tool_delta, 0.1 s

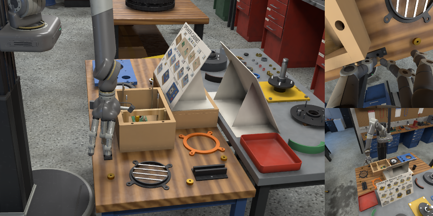R -171 820 1275, -1 100 -5, -17 -5 -98, 4, tips 0 -16 175, 30 94 176, 0 11 178, -30 99 175. Base. Camera 1694, 2 47 88, 100 -5 0

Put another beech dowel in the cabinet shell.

R505499461500500500496t500510496i500500500m500484493r500500500 B500500500
